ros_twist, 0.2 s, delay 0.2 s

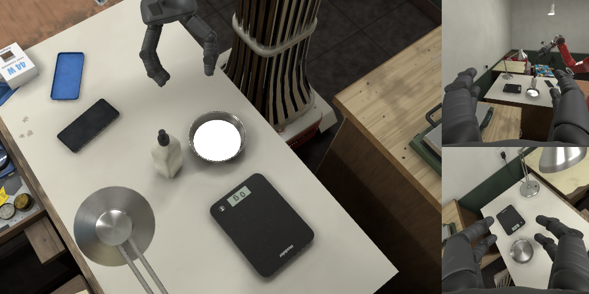R 337 -564 416, 67 -19 -71, -50 -83 -25, 71, tips 18 -44 147, 18 43 147, -18 43 147, -18 -43 147. L 452 97 539, 15 -99 -7, -99 -15 0, 126, tips 18 74 147, 18 -74 147, -18 -74 147, -18 74 147. Camera 742 -791 1063, -34 26 -90, 59 81 1

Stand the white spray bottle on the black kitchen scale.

right_twist: {linear: {x: -0.060, y: -0.009, z: -0.152}, angular: {x: -0.04, y: 0.33, z: -0.57}}
right_gripper: {position: 0.071}
right_thumb: {thumb_x: 0.000, thumb_y: 0.000, thumb_z: 0.000}
right_index: {index_x: 0.000, index_y: 0.000, index_z: 0.000}
right_middle: {middle_x: 0.000, middle_y: 0.000, middle_z: 0.000}
right_ring: {ring_x: 0.000, ring_y: 0.000, ring_z: 0.000}
left_twist: {linear: {x: 0.000, y: 0.000, z: 0.000}, angular: {x: 0.00, y: 0.00, z: 0.00}}
left_gripper: {position: 0.126}
left_thumb: {thumb_x: 0.000, thumb_y: 0.000, thumb_z: 0.000}
left_index: {index_x: 0.000, index_y: 0.000, index_z: 0.000}
left_middle: {middle_x: 0.000, middle_y: 0.000, middle_z: 0.000}
left_ring: {ring_x: 0.000, ring_y: 0.000, ring_z: 0.000}
